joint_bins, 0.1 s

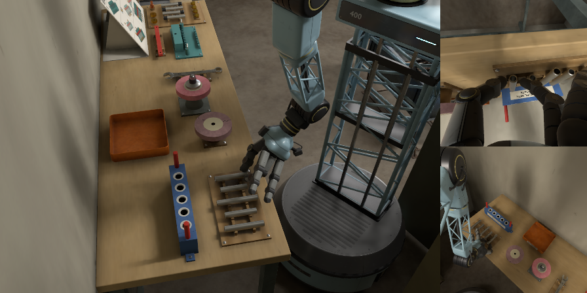R joints 2 74 -4 133 13 -67 -59, 547 -117 891, 61 -28 -74, 59 79 19, 26, tips 0 -26 176, 30 122 159, 0 23 178, -30 123 159. Torso joints 791. Camera 1247 427 1884, -51 -48 -71, -68 73 -1

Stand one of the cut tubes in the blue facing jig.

128 129 128 127 128 128 128 44 128 128 128 128 128 128 128 128 128 128 128 128 128
